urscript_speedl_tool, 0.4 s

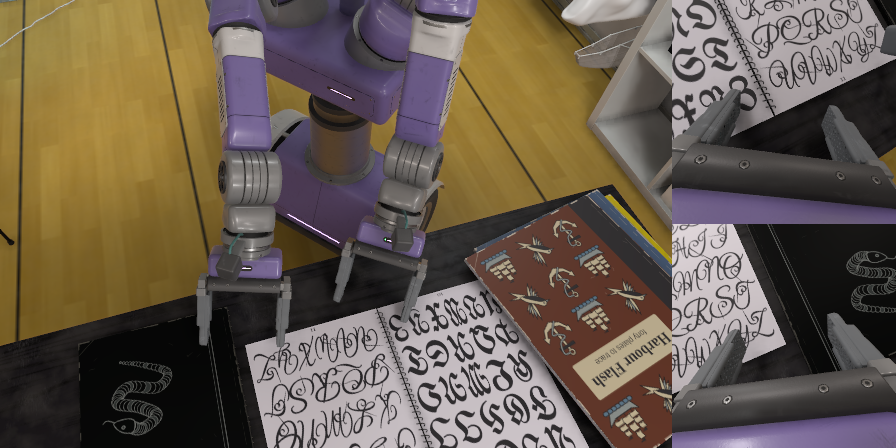R -121 704 277, -8 75 -66, -99 -12 -2, 94. L 65 731 341, -23 75 -63, -95 -4 30, 94. Camera 754, 1 83 55, 100 -1 0

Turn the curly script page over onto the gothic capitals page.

speedl(in_tool([-0.020, -0.010, 0.039, 0.00, 0.00, 0.00]), a=5) # right
rq_move(0) # right
speedl(in_tool([-0.001, 0.000, 0.002, 0.00, 0.00, 0.00]), a=5) # left
rq_move(0) # left
